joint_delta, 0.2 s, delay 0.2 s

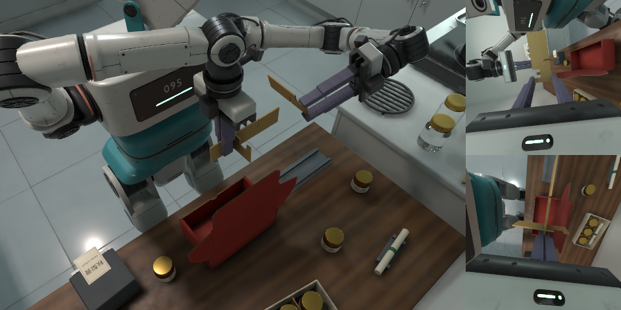R joints 144 10 -108 95 -37 84 -18, 340 2 344, 0 0 -100, 100 0 0, 2. L joints 72 61 -44 91 -31 92 -145, 398 182 394, -23 -91 -34, 1 34 -94, 45. Torso joints 349. Base. Camera 731 -290 928, -49 39 -78, 63 78 0

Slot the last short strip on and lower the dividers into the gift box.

R500500501499501501499498 L395460530596566309442492 T499 B500500500
